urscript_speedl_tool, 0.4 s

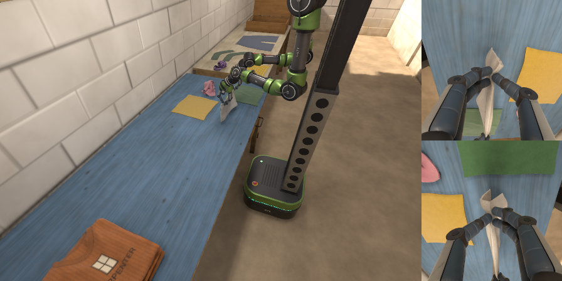R 158 762 1442, -8 100 3, 92 9 -37, 0, tips 0 -8 145, 12 8 147, -12 7 147. L 75 763 1238, -8 100 3, -92 -8 37, 0, tips 0 9 145, 12 -7 147, -12 -8 146. Base. Camera 1725, -1 67 75, 100 2 0

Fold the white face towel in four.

speedl(in_tool([0.001, -0.027, 0.012, 0.02, 0.00, 0.00]), a=5) # right
rq_move(255) # right
set_thumb([0.000, 0.000, 0.000]) # right
set_index([0.000, 0.000, 0.000]) # right
set_middle([0.000, 0.000, 0.000]) # right
speedl(in_tool([0.000, 0.027, 0.010, -0.04, 0.00, 0.00]), a=5) # left
rq_move(255) # left
set_thumb([0.000, 0.000, 0.000]) # left
set_index([0.000, 0.000, 0.000]) # left
set_middle([0.000, 0.000, 0.000]) # left
set_base([0.000, 0.000, 0.000])
